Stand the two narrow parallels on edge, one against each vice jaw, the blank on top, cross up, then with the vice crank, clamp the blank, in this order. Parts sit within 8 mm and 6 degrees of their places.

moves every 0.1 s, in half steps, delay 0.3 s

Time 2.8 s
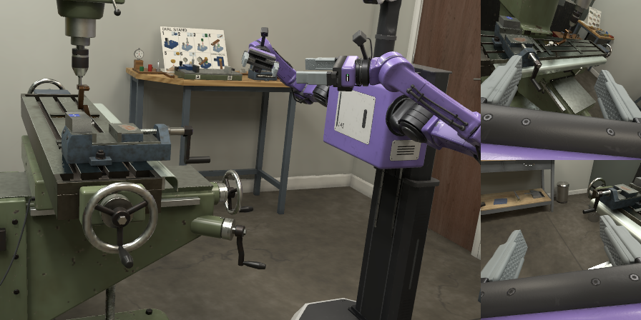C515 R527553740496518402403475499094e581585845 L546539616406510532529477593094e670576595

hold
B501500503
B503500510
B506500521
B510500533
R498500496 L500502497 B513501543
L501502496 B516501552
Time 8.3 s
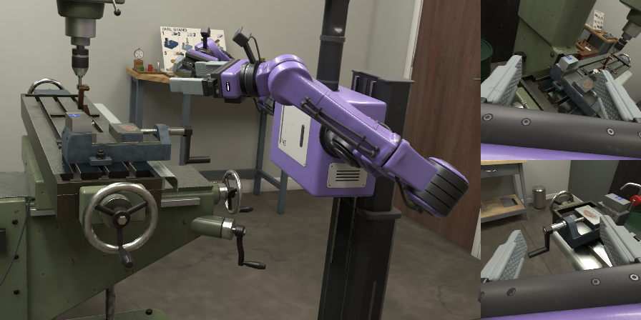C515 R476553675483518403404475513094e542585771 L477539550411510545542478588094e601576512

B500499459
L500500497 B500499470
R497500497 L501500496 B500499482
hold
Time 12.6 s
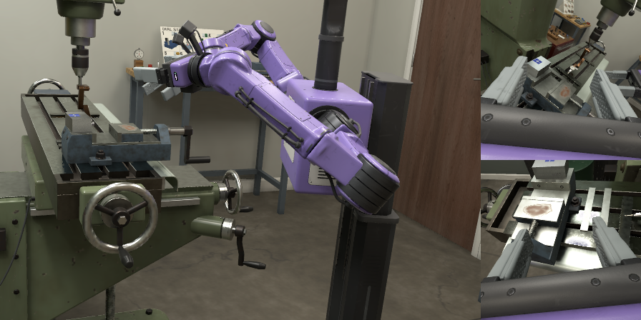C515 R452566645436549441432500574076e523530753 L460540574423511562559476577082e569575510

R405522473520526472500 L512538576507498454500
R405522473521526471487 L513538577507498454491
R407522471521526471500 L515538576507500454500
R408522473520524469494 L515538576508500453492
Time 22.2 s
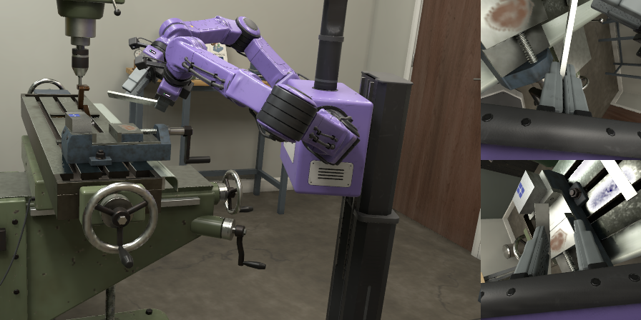C515 R436566638452570447497559581034e509528736 L460570622470569566526440575006e530549523

R435548508543474507500 L460506455475538518500
R428548502544474508497 L458508454474536520500
R423548498544474508500 L459506456474536520500
R422546496544474508500 L457506455474536520500
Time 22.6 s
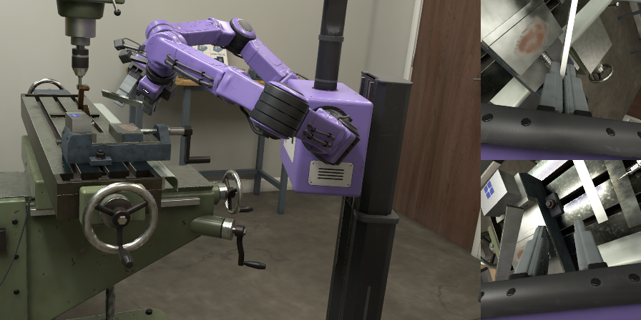C515 R429574642456580459483538591034e505529730 L453571615477575562548453575006e526548525

R430540496537478507500 L459506456475538518500
R443532497530482506500 L457506455475538518500
R464520497520490505500 L457506455475538518500
R482510499 L457506455475538518500
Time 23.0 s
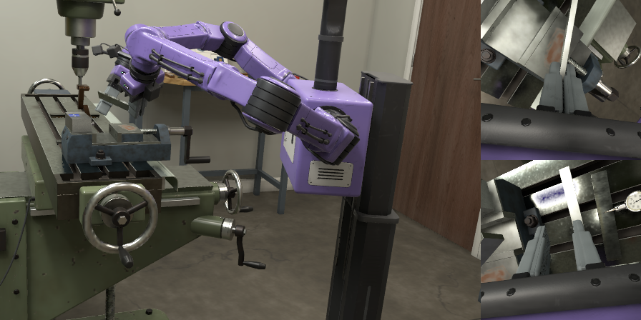C515 R417582642459587473468514594031e499532717 L446572608481581555567470568006e523546529

L459506456475536518500
L460510458478534518500
L463522463481528515500
L465536470488520510500
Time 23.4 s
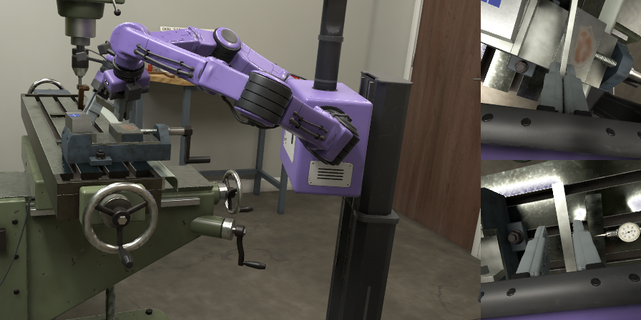C515 R409586642459589482461500592031e495536707 L439574600484587547582485555006e519544533

L472542480492510506500
L480538487
L488524495
L496512499
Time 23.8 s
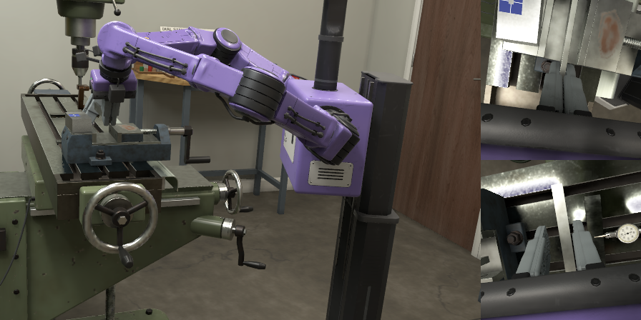C515 R409586642458589483461500592031e495536707 L433577594484590540591498541006e516543536

L500504500
hold
hold
hold
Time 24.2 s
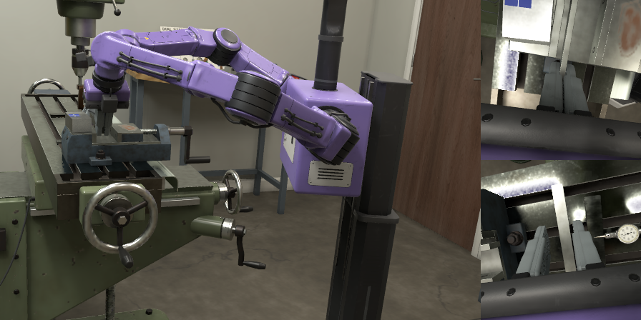C515 R409586642458589483461500592031e495536707 L430582593484591538592500540006e514545537

L500498500
R499504499 L500500500
R491514498 L500506500
R484532494499498501500 L499514501
R471552490 L497526500
R465564484499500501500 L497532500
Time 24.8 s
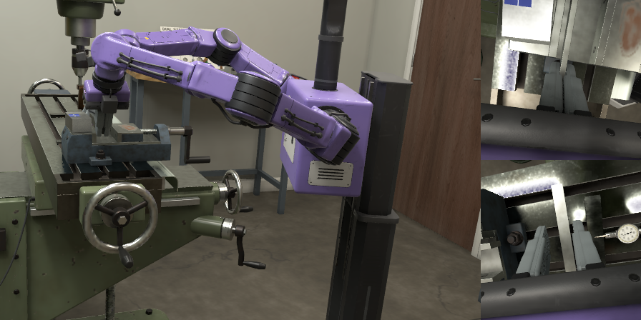C515 R409586642458589483461500592031e495536707 L430582593484591538592500540006e514545537

R467562486 L496534499
R475548488500500503500 L496526499
R484532494 L496516499
R491518498 L496504499
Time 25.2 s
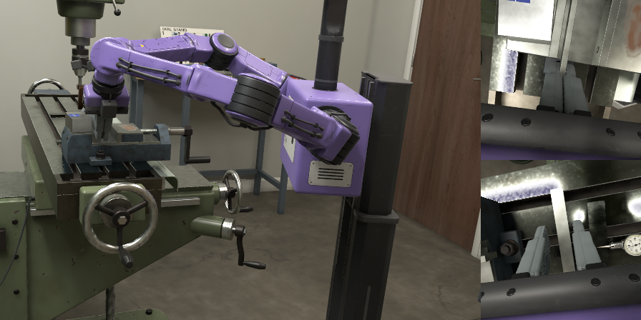C515 R405593641458589482460500592031e493541704 L430586593484591538592500540006e514546536

L497500500
hold
hold
R500500500500500500469 L500500500501500501512
